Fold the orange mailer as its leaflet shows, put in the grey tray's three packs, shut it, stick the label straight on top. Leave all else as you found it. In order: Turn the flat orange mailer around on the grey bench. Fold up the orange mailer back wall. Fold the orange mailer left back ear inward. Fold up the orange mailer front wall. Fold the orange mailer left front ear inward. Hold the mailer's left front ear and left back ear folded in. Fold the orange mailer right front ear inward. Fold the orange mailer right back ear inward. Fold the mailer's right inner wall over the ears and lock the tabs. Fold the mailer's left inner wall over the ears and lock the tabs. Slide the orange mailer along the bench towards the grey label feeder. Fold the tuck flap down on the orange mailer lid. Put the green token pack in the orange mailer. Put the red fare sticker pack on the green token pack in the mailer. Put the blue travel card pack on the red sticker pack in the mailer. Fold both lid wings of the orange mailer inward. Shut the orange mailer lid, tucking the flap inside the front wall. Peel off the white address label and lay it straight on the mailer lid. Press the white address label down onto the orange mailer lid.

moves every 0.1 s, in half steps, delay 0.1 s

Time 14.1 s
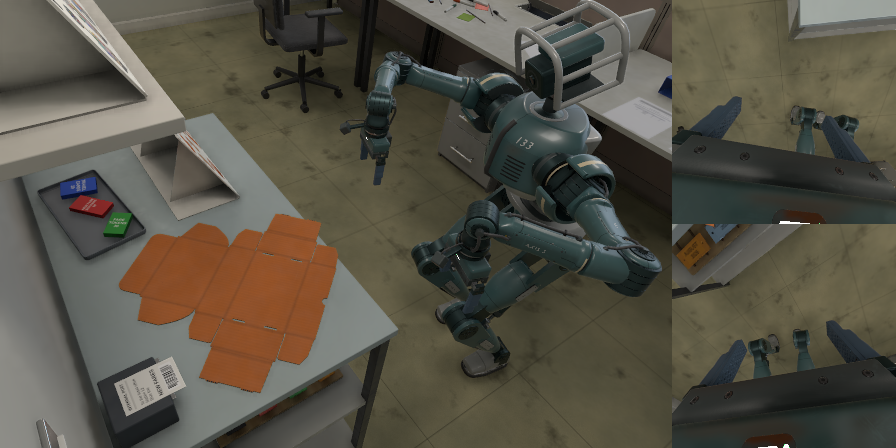C543 R537715535501600500474500596110e556670607 L577712425500600500474500596110e649668407

hold
R500494500 L500494500
R500482500e500482500 L500482500e500482500
R500464500e500464500 L500464500e500464500
R500450500e500452500 L500450500e500454500
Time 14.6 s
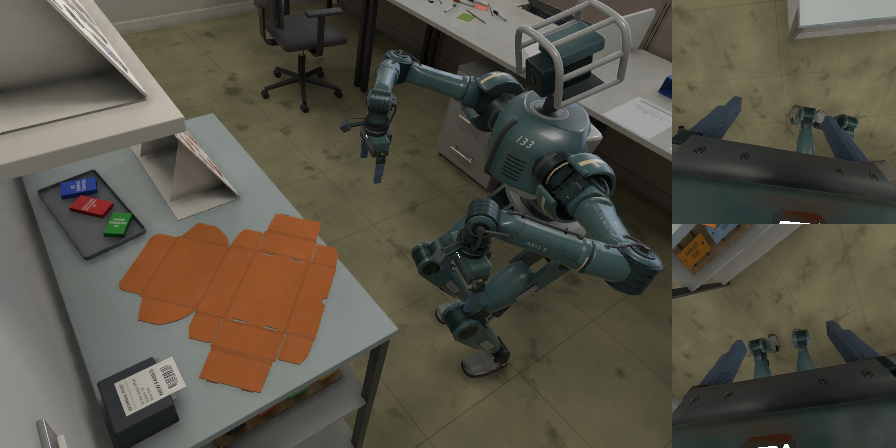C543 R537712535501600500474500596110e556669607 L577710425500600500474500596110e649667407

R500446500e501452498 L500446500e500452500
R500450500e501452498 L500450500e500454500
R500456500e500456500 L500456500e500456500
R500464500e500460500 L500464500e500458500
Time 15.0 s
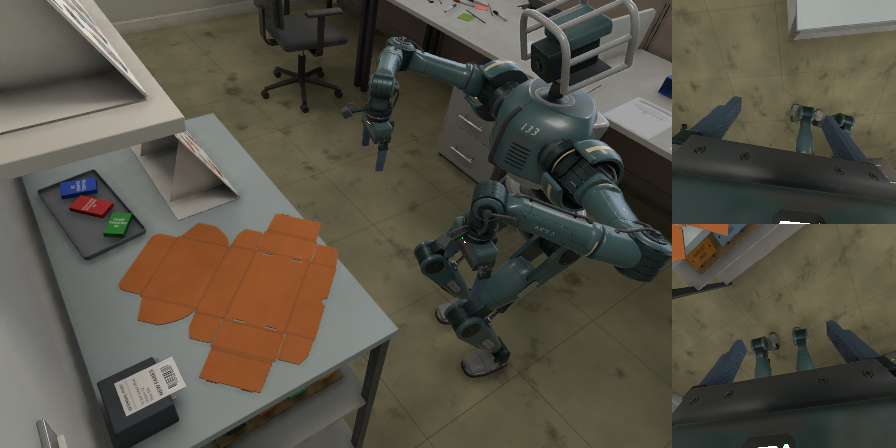C543 R537701535501600500474500596110e556659607 L577699425500600500474500596110e649657407

R500476500e499468502 L500476500e502466499
hold
hold
hold
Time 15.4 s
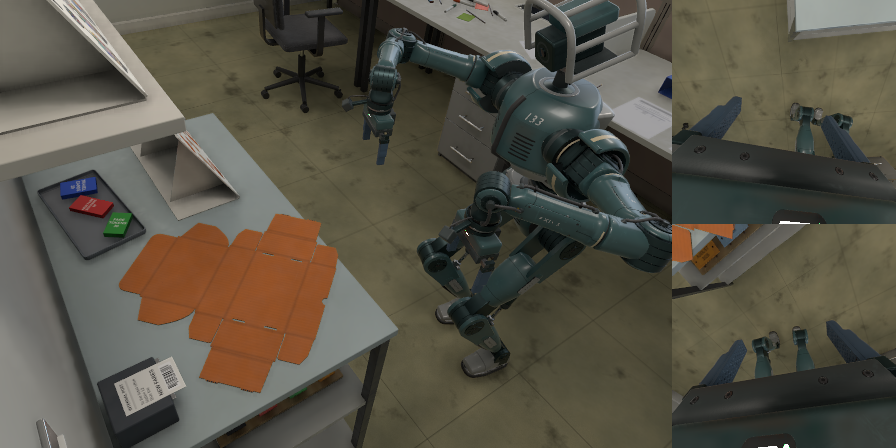C543 R537697535501600500474500596110e556652607 L578695425500600500474500596110e649650407

hold
hold
E496507
E485529
E470558
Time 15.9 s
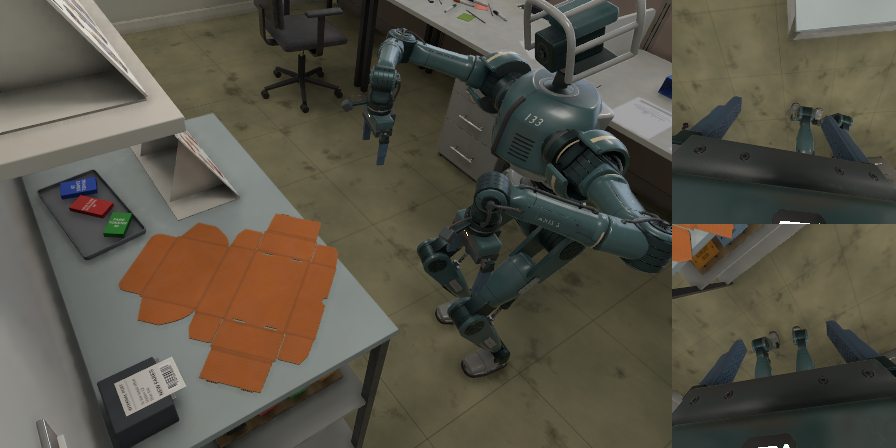C543 R537697535501600500474500596110e556653607 L577695425500600500474500596110e649651407

E458580
E457581
E468560
hold
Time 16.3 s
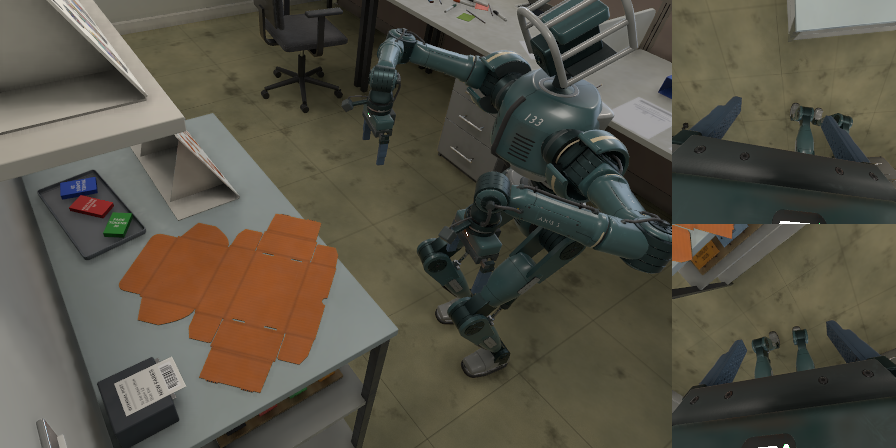C543 R537697535501600500474500596110e556653607 L577695425500600500474500596110e649650407

hold
hold
hold
hold
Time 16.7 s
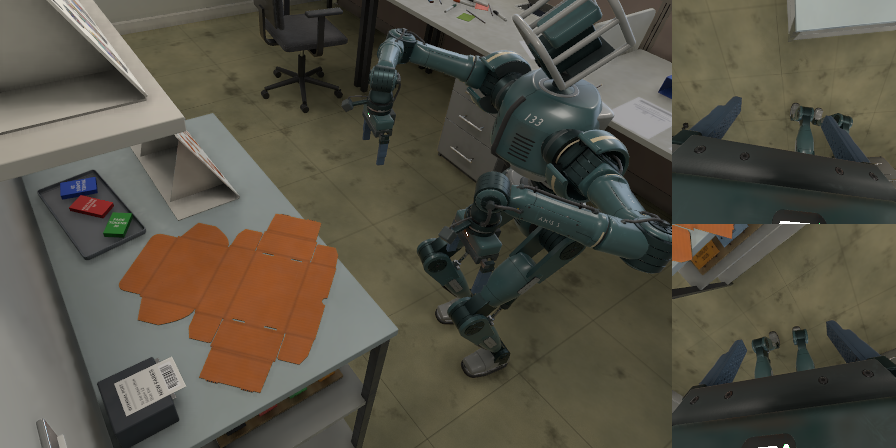C543 R537697535501600500474500596110e556653607 L577695425500600500474500596110e649650407

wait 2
R502500498
R504500494496502498500
R511500489492506494500
R517500481486512491500e502500508
R523498473481516487500e503496512
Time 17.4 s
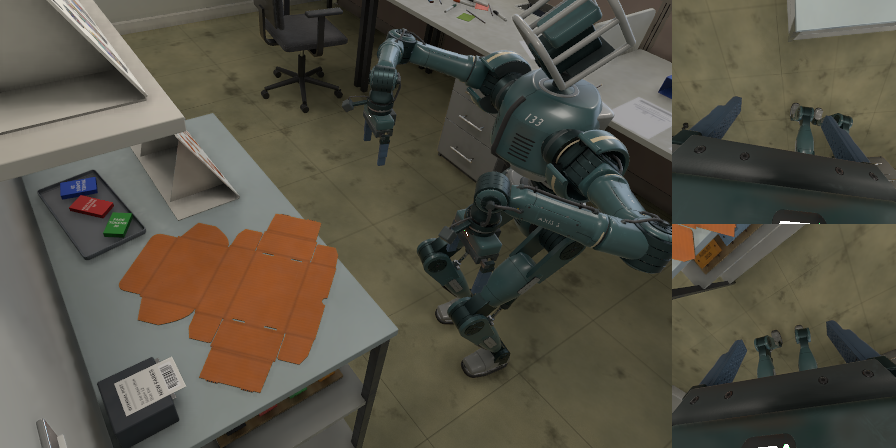C543 R539697533504600496476505597110e556653608 L577695425500600500474500596110e649650407

R530496467477520483500e503498514
R534492460473524477500e503500514
R540486452469528472500e503500514
R545476448468534466500e505498518
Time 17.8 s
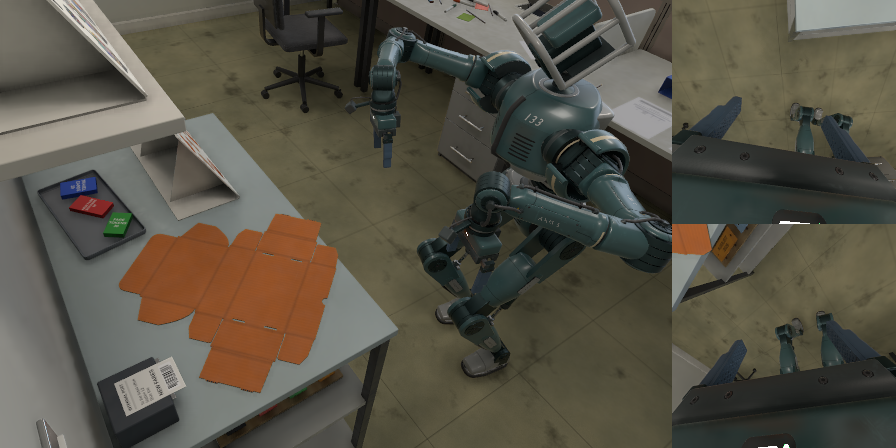C543 R544697527513597481491521597110e556653610 L577695425500600500474500596110e649650407

R547464444466540460500e505502520
R545454442464544452500e505506522
R541442442463550444500e507502524
R533428442463554436500e509502528
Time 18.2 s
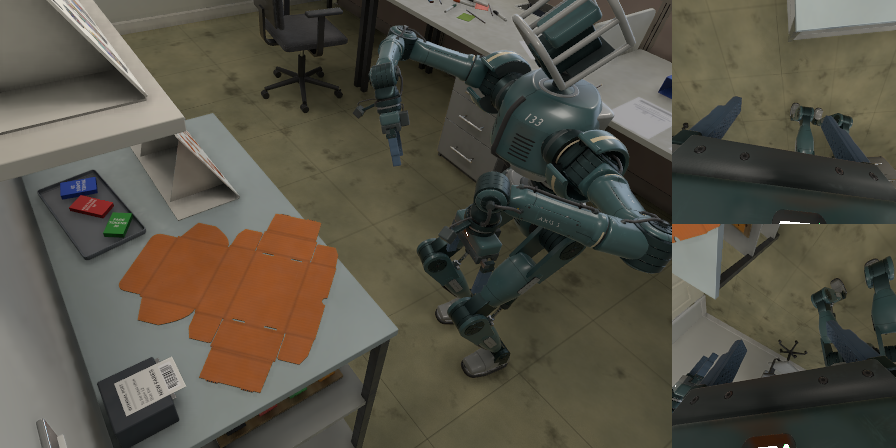C543 R554690515529583453526541588110e557653614 L577695425500600500474500596110e649650407

R525416445466558428500e509502526
R510406450468560420500e509504526
R492400460468562412500e511504531
R471398471469562404500e512504533
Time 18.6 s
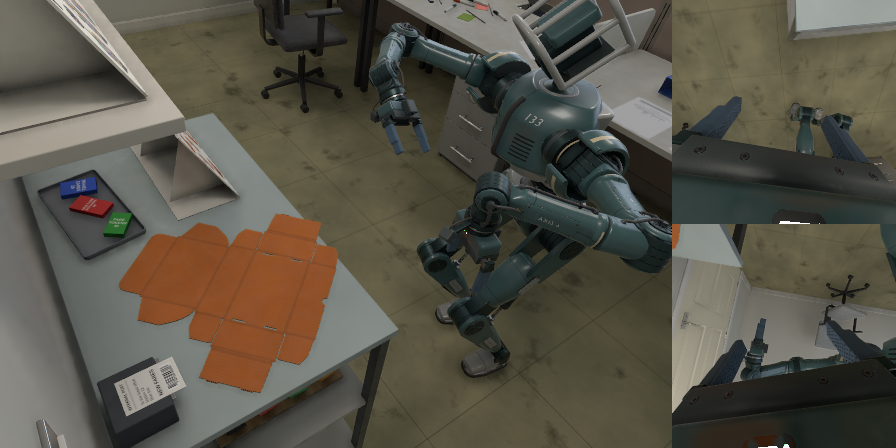C543 R559673504537550422576531556110e559653619 L577695425500600500474500596110e649651407

R451402484469564396500e512506531
R428410496471564390500e514508535
R411424512472562384500e514506533
R397444527470562382500e516506535
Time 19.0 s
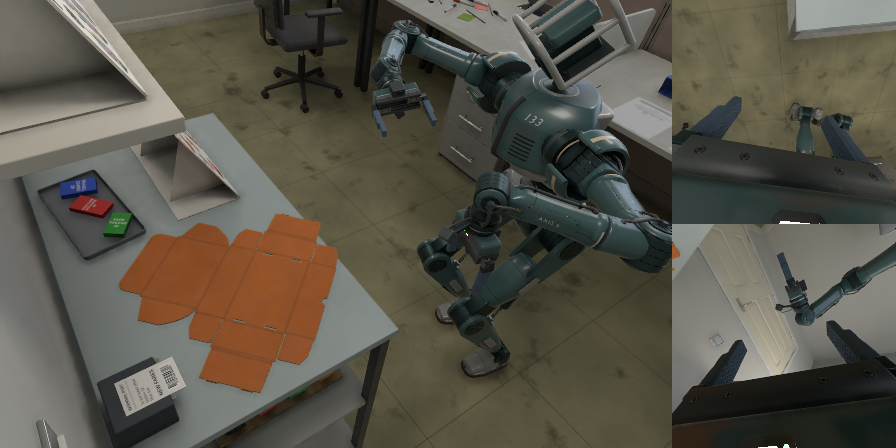C543 R549653500517510402595472513110e562654626 L577695425500600500474500596110e649650407

R386466544468562380500
R381492562468562378500
R386516576466562378500
R398540587466562380500
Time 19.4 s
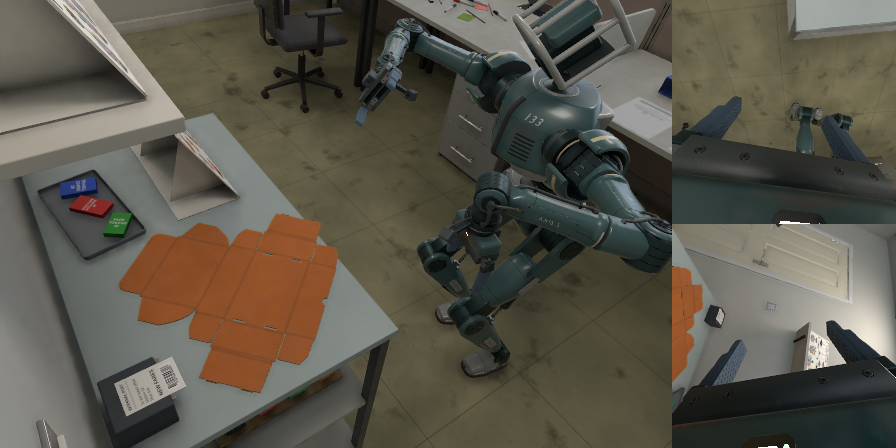C543 R526645508472494404540408495110e565654633 L577695425500600500474500596110e649650407

R415566594468562384500
R435584601469564388500
R459598604471564394500e521504527
R485606603475564399500e521500525
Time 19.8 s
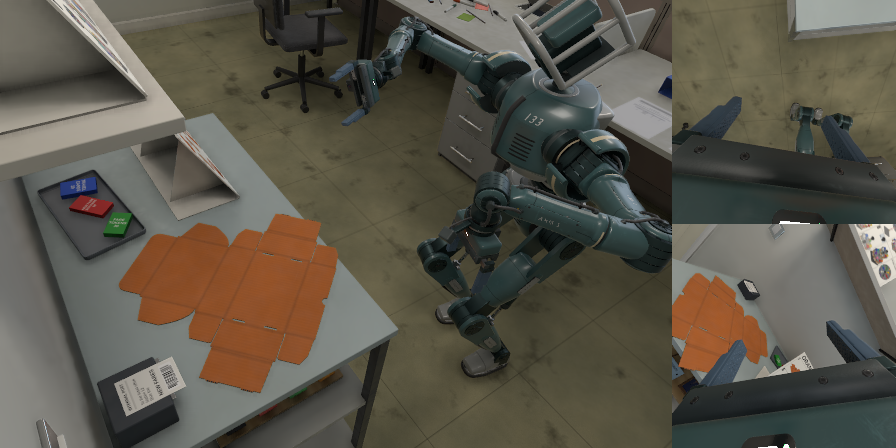C543 R508657527434515426460410518110e569656639 L577695425500600500474500596110e649650407

R507608600479564405500e519504523
R529606596484562411500e519504523
R547600592490560419500e519502521
R560590585494558426500
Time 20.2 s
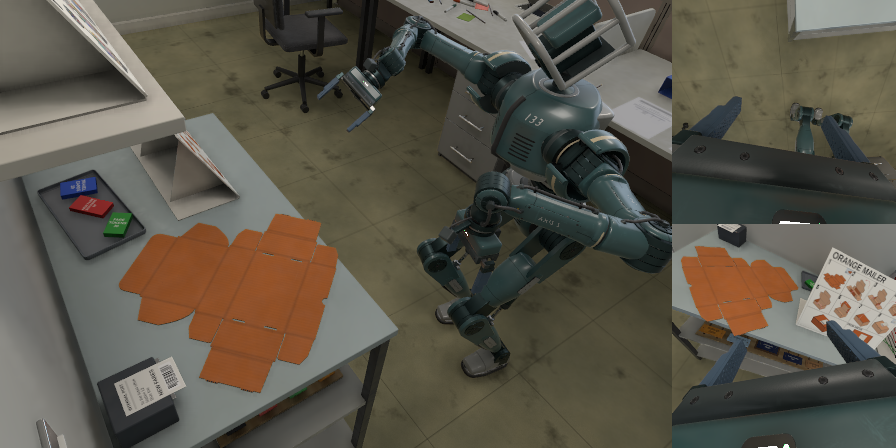C543 R509679548430554453429458556110e574657645 L577695425500600500474500596110e649650407

R568578577497554434500
R575566572501550440500
R575552564505544446500
R571542556508538452500
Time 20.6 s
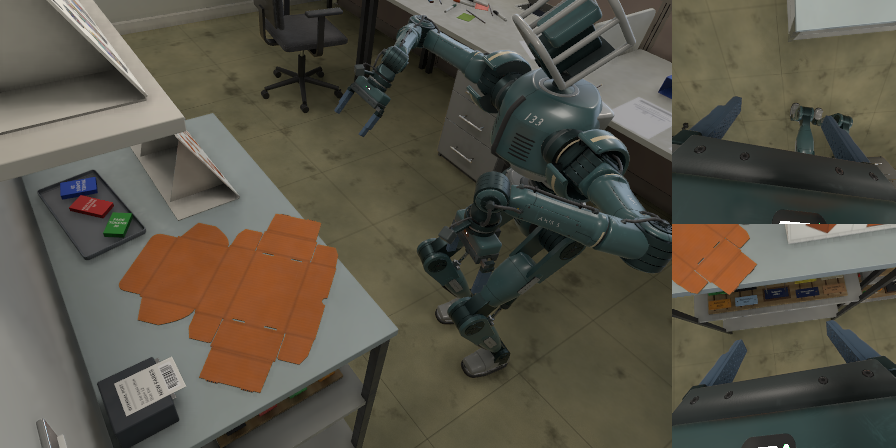C543 R522696565450583475445492583110e578658649 L577695425500600500474500596110e649650407

R566532547508532460500
R558524541508528468500
R548516532507522474500
R539510526507516478500
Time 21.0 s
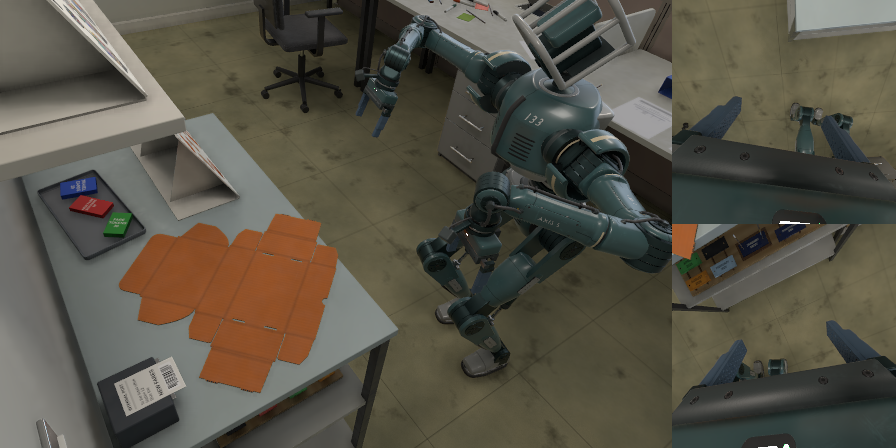C543 R536703576473596489466500594110e580659651 L577695425500600500474500596110e649650407

R527506517505512484500
R516502509502506492500
hold
R500500500
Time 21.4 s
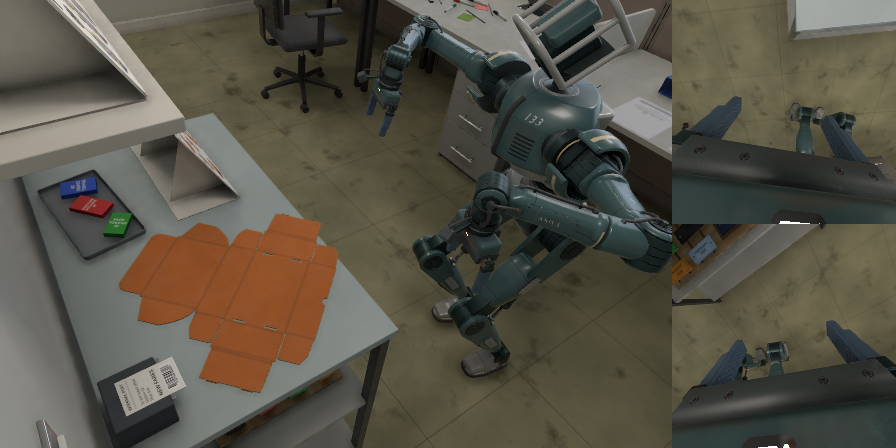C543 R543705580483598495474500597110e581659652 L577695425500600500474500596110e649650407

hold
hold
B503500502
B511500506
B522500513
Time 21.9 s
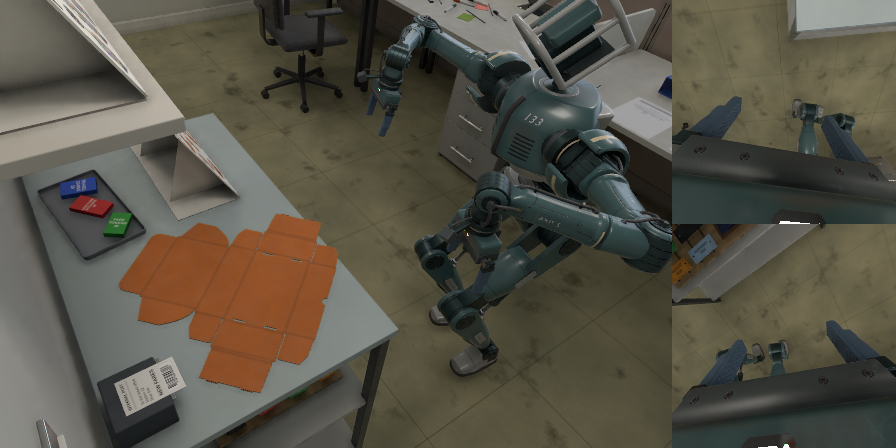C543 R542704579483598495474500597110e581659652 L577695425500600500473500596110e649650407

B535500521
B546501527
R498502500 B555501532
B561501536
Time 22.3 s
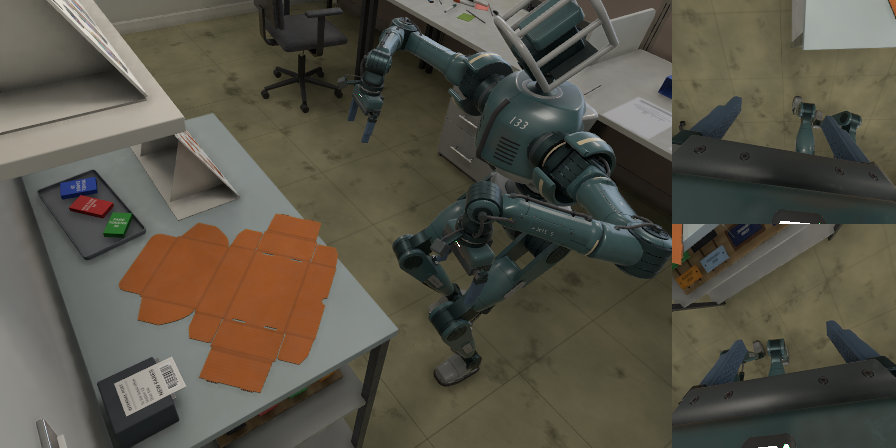C543 R525704568483598494468500595110e562659644 L570695416500600500467500594110e644650403

B566502540
B568502541
B568502541
B566502539
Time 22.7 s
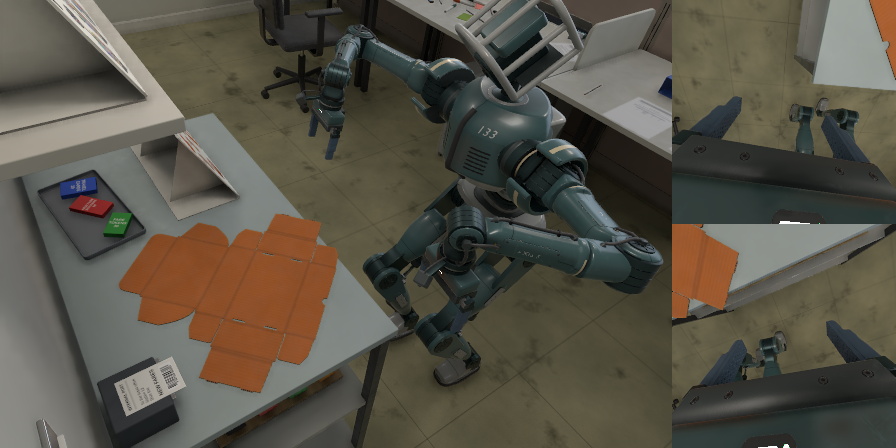C543 R496705544484598492457500590110e526659625 L558695398500600500457500590110e634650394

B562502537
B555501533
B546501528
B536500522
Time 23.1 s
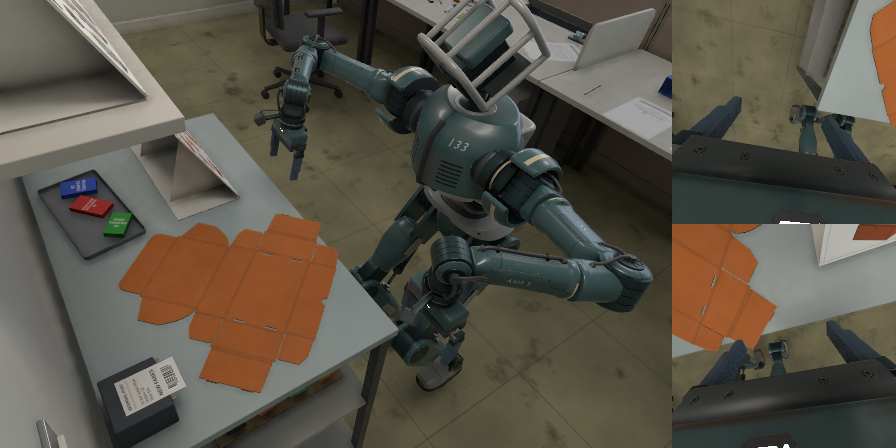C543 R473705520485598491448500585110e493659602 L550695381500600500447500585110e625650385

B525500516
B513500508
hold
hold
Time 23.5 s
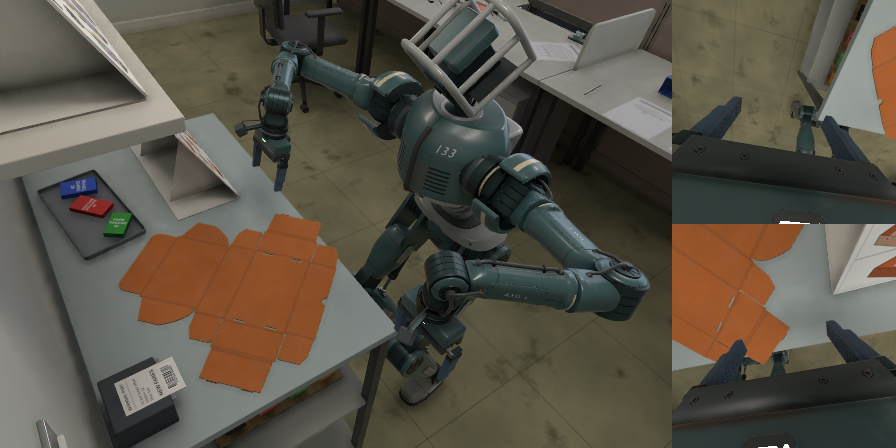C543 R465705510486598490445500583110e479659591 L547695374500600501444500583110e621650380

hold
hold
hold
hold
R501506492498500499460 L484506509504494501460
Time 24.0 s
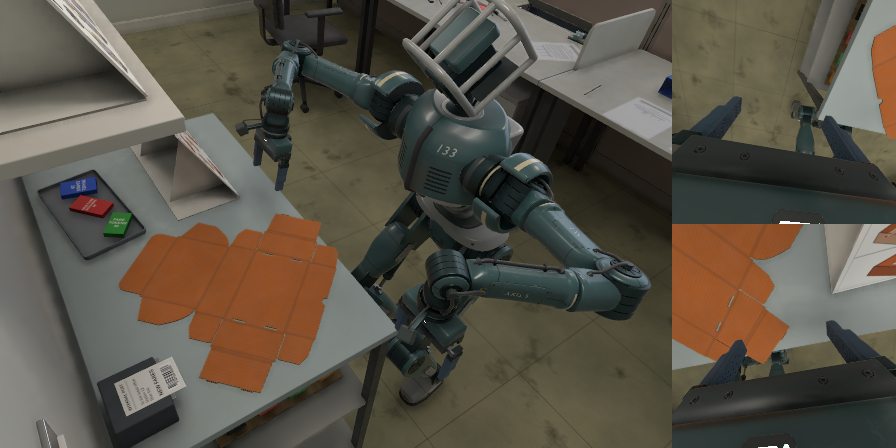C543 R465705511485598490445500583110e479659591 L548695375500600500444500583110e621650380

R502512484496500499460 L466514517507486503460
R502518477496500499460 L447522526511478504460
R504520474494500498460 L436526533513474505460
R506524468494500498460 L427530538515470506460
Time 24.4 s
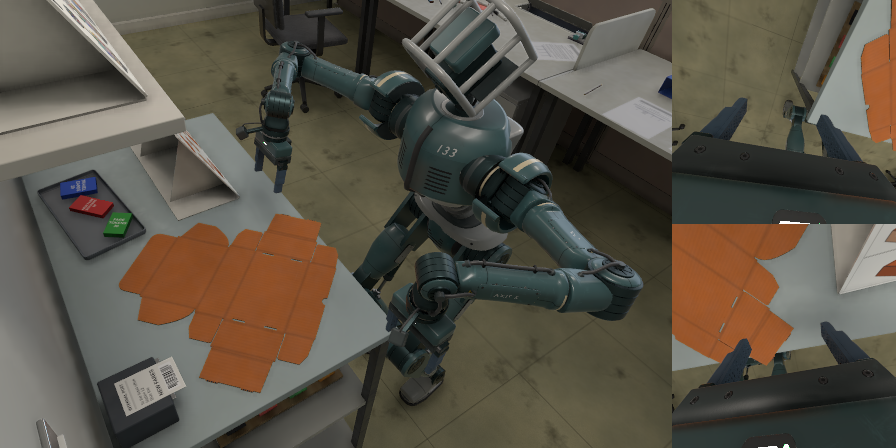C543 R466707508486598488445502583092e478659590 L541697378498600505437495578091e617650380

R506526464494500500460 L422532540517466507460
R506526464492500499460 L420532540519466507460e440500500
R506526464493500497460 L418532539519466507460e441500503
R505526465493500497460 L418532539519466507460
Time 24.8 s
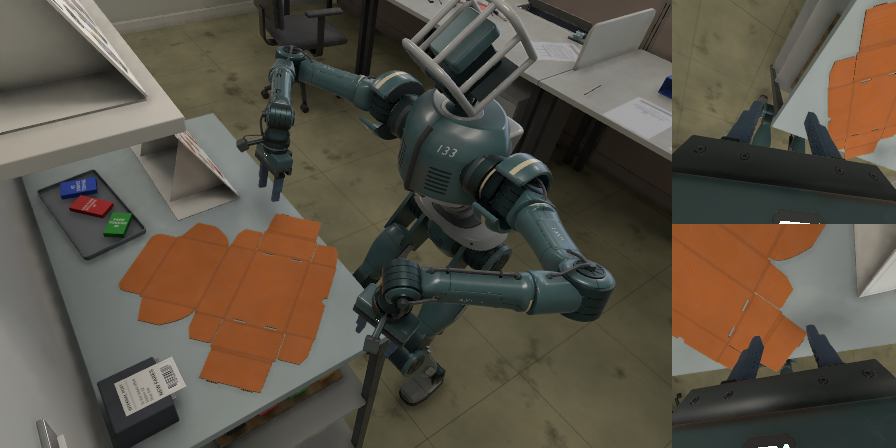C543 R467712501487598484445507583056e475661585 L525704386492599515421484560055e605650379

R506528464492500499460 L420532540517466507460
R506526464492502499463 L419530541516466508463
R508526464493502497500 L419530541516466508500
R505526465493500497500 L420532540519466507500
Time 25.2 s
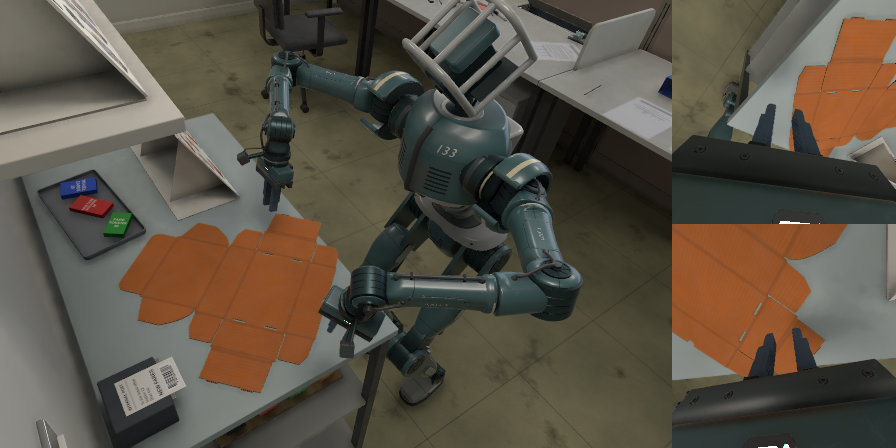C543 R468718492489597478446513583015e473663579 L506711395481595525410473533015e590653381

R507528466494500498500 L418532539519466507500e448518512
R506530468494500500500 L418532539516466508500e449514515
R505532470492500499500 L420532540516466508500e449516516
R502536477493500497500 L420534540517466507500
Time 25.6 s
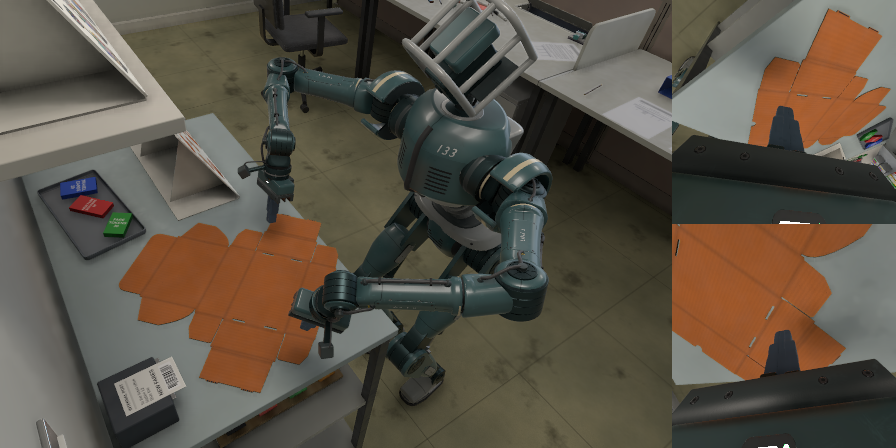C543 R470723486490596474446517583000e471665576 L491717402471591530406467510000e581656383

R502540484493500497500 L423538538517466507500
R501542492 L436548533515472506500
R501538496496500500500e500508500 L454556523509482506500
R501532498e500506500 L475560509505490504500
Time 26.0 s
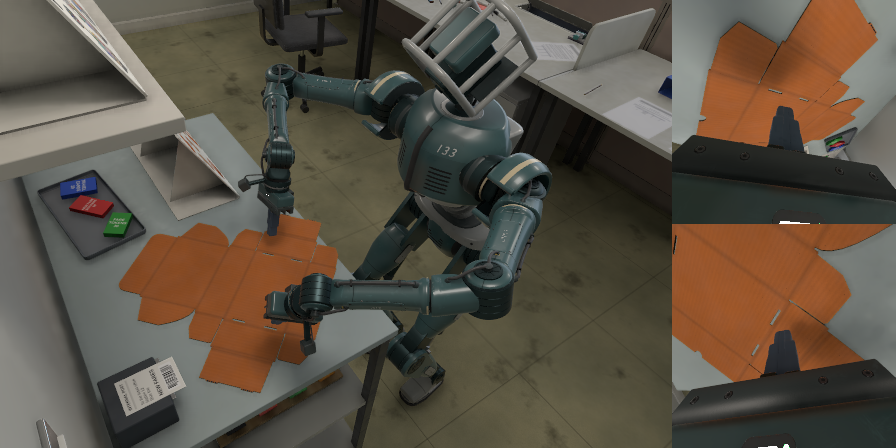C543 R470732482492595470447521582000e471670574 L476726410460586532408464484000e571662387

R500528500 L490556503
R500526500 L500542500
R500522500 L500528500
R500520500 L500520500
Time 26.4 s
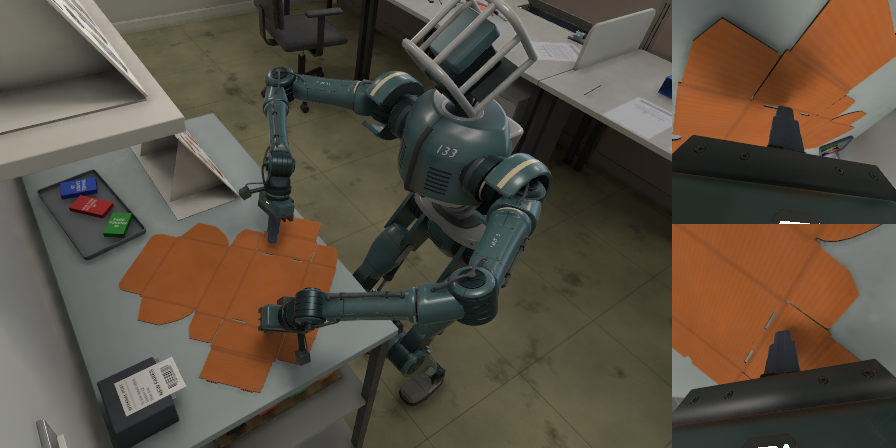C543 R470738482492595469446522581000e471671574 L473737411457585532410462479000e568668388

R500518500 L500518500
R500516500 L500516500
R500516500 L500514500
R499518502
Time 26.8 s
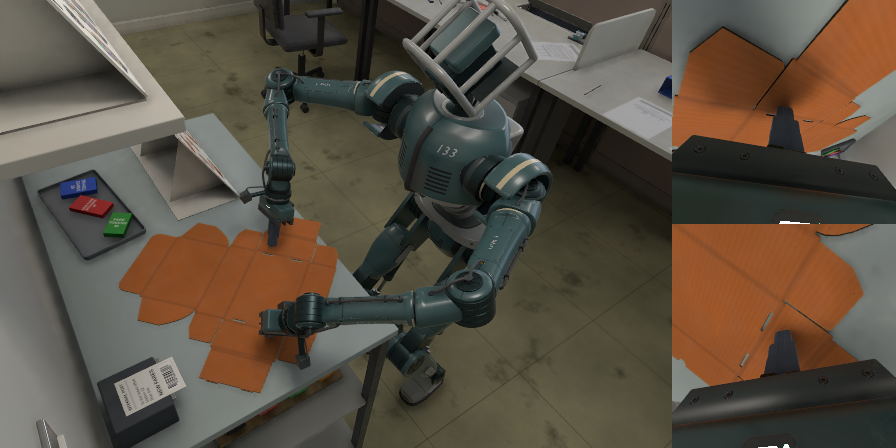C543 R470740482491594468446522581000e471673573 L473740411457584532410462479000e567671389

L500510500
hold
hold
R503516508 L517510507e511486494
R507514516 L537510516e523482485
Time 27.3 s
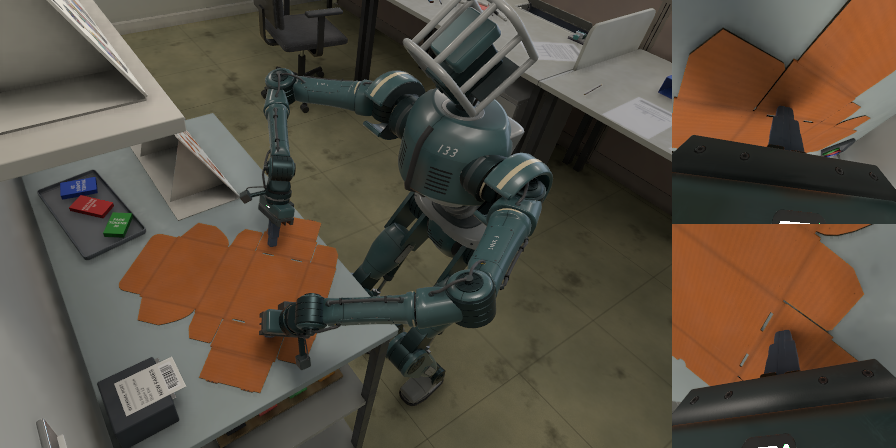C543 R470740482491594468446523581000e471673573 L473741411457584532410462479000e567671389

R512514524 L564512527
R515514527 L580512536
R513514527 L588512539
R510514523 L587512541e553472480
